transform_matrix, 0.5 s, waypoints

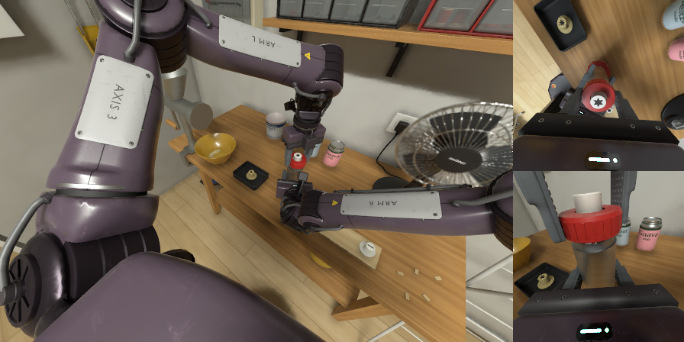R 551 158 105, 88 39 -26, 40 -92 -1, 51. L 535 150 193, 0 0 -100, 77 -64 0, 58. Base. Camera 123 44 570, 58 37 -73, 54 -84 0
right matrix: 0.238 0.403 0.884 0.551 0.098 -0.915 0.391 0.158 0.966 -0.007 -0.257 0.105; gripper: 0.051
left matrix: 0.635 0.772 -0.002 0.535 0.772 -0.635 0.001 0.150 -0.001 -0.002 -1.000 0.193; gripper: 0.058
base: 0.000 0.000 0.000

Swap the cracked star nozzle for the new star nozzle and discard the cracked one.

right matrix: 0.238 0.403 0.884 0.551 0.097 -0.915 0.392 0.158 0.966 -0.008 -0.257 0.105; gripper: 0.039
left matrix: 0.637 0.771 0.003 0.535 0.771 -0.637 0.003 0.151 0.004 0.001 -1.000 0.191; gripper: 0.068
